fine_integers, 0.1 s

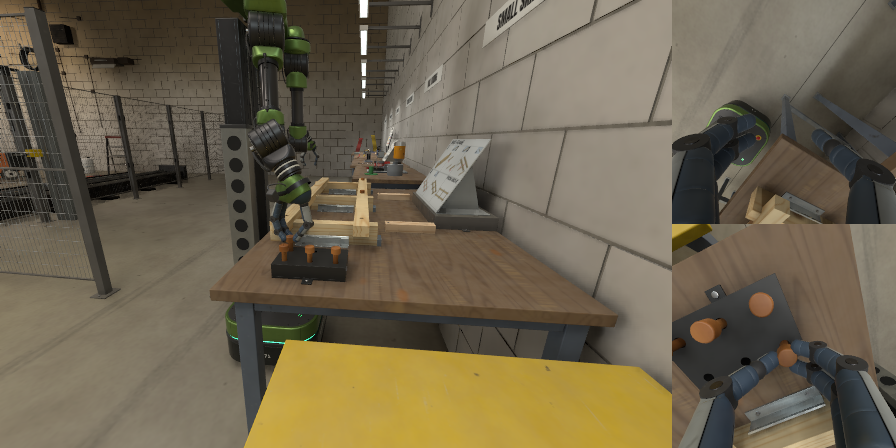R 268 -679 75, -7 2 -100, -95 31 7, 10, tips 0 -13 144, 12 16 146, -12 12 146. L 68 612 148, 0 0 -100, 87 50 0, 60, tips 0 39 146, 12 -38 146, -12 -38 147. Base. Camera 440 -1326 306, -9 95 -29, 99 10 1
26787,-67931,7523,18196,-25047,-884,1001,0,-1306,14398,1152,1583,14612,-1151,1227,14583,6802,61195,14793,-15711,-27191,-13,6041,0,3924,14573,1151,-3829,14640,-1151,-3825,14651,0,0,0

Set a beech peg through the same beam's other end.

26765,-67897,8421,18199,-25050,-884,0,0,966,13175,1151,-508,13727,-1152,-577,13733,6803,61174,14805,-15710,-27189,-8,6053,0,3918,14577,1152,-3854,14637,-1151,-3884,14651,11,-1,2
